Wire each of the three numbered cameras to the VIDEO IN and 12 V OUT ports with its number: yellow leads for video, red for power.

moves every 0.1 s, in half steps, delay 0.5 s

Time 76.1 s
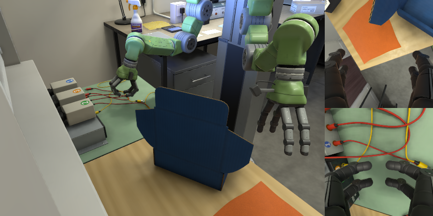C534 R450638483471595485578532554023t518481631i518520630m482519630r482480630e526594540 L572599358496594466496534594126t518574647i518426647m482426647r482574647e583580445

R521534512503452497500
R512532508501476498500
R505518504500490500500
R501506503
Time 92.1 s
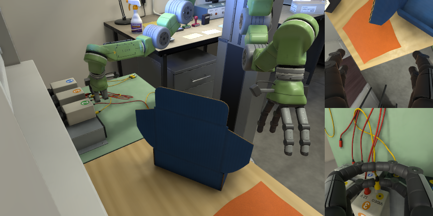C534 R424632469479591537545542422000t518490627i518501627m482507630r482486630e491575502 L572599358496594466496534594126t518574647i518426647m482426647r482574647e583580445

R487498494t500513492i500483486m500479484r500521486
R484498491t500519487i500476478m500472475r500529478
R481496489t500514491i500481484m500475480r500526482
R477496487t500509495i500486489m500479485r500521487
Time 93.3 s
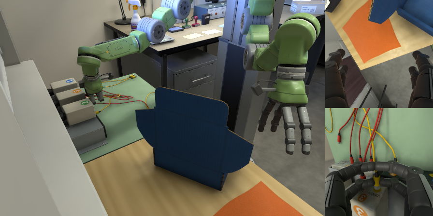C534 R419632465481591538547542422000t519488628i518501628m482507630r482484631e484567496 L573599358496594466496534594126t518574647i518426647m482426647r482574647e583580445

Rt500514491i500481484m500475480r500526482
Rt500509495i500486489m500479485r500521487
Rt500504497i500491493m500484490r500516491
Rt500500499i500497497m500490494r500510495
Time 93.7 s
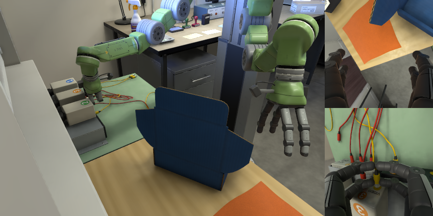C534 R419632466481591538547542422000t518489628i518501627m482507630r482485630e486569497 L572599357496594466496534594126t518574647i518426647m482426647r482574647e583580445

Rt500496502i500503501m500496498r500503499
Rt500496502i500504502m500497498
hold
Rt500505497i500493496m500489493r500512494
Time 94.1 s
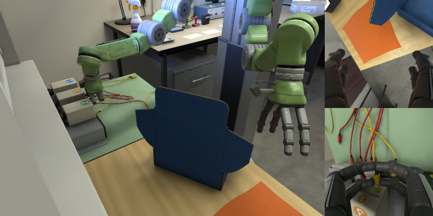C534 R421632466481591538547542422000t519490627i518501627m482507630r482485630e486570498 L572599358496594466496534594126t518574647i518426647m482426647r482574647e583580445

Rt500514491i500482486m500478484r500522485
Rt500518488i500476479m500472476r500529478
Rt499513492i500481485m500475480r500526482
Rt499508496i500486490m500480486r500521487
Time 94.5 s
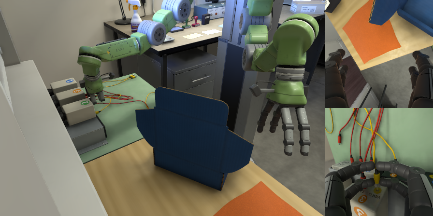C534 R421633466481591538547542422002t519486629i518504629m482508631r482484631e486570498 L572599358496594466496534594126t518574647i518426647m482426647r482574647e583580445

Rt499504497i500492494m500485490r500516491
Rt501500500i500498498m500491495r500510495
Rt500496502i500504502m500497499r500503499
Rt500496502
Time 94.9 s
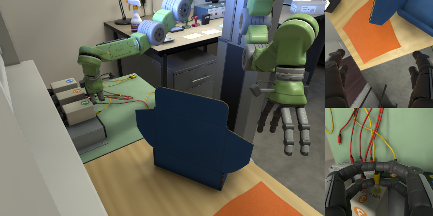C534 R421633466481591538547542422000t519490627i518501627m482507630r482485630e486570498 L572599358496594466496534594126t518574647i518426647m482426647r482574647e583580445

R497498501m500497498
R494498499t500505497i500494495m500489493r500511494
R491498496t500513492i500482486m500479484r500521486
R489498495t500518488i500476479m500472476r500529478
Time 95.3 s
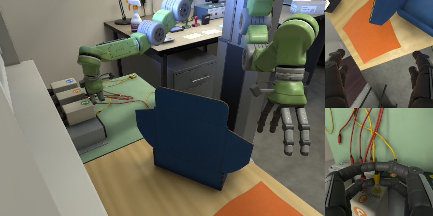C534 R421633466481591538547542422000t519488628i518502628m482507631r482485631e486570498 L572599358496594466496534594126t518574647i518426647m482426647r482574647e583580445

Rt500513491i500481484m500475479r500527481
Rt500509495i500486489m500480485r500522486
Rt501504498i500491494m500485490r500516491
Rt501500500i500497498m500491494r500510495
